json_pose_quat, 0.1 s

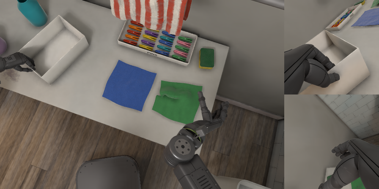R 377 -487 349, 94 -29 -17, -34 -85 -41, 81, tips 13 -10 103, 18 89 104, 3 90 105, -11 90 102, -24 88 86. L 660 174 91, -7 -26 -96, -56 81 -17, 0, tips 13 -32 104, 17 -43 106, 4 -42 104, -11 -40 102, -22 -40 92. Camera 269 -253 970, 24 -4 -97, -13 -99 1
{"right": {"position": [0.377, -0.487, 0.349], "rotation": [0.042, -0.713, 0.274, -0.644], "gripper": 0.081, "thumb": [0.013, -0.010, 0.103], "index": [0.018, 0.089, 0.104], "middle": [0.003, 0.090, 0.105], "ring": [-0.011, 0.090, 0.102], "little": [-0.024, 0.088, 0.086]}, "left": {"position": [0.660, 0.174, 0.091], "rotation": [0.074, 0.286, -0.948, 0.114], "gripper": 0.000, "thumb": [0.013, -0.032, 0.104], "index": [0.017, -0.043, 0.106], "middle": [0.004, -0.042, 0.104], "ring": [-0.011, -0.040, 0.102], "little": [-0.022, -0.040, 0.092]}}

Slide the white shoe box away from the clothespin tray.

{"right": {"position": [0.377, -0.488, 0.349]}, "left": {"position": [0.654, 0.210, 0.091], "rotation": [0.081, 0.224, -0.965, 0.109], "thumb": [0.014, -0.052, 0.095], "index": [0.017, -0.030, 0.099], "middle": [0.003, -0.039, 0.103], "ring": [-0.010, -0.037, 0.100]}}
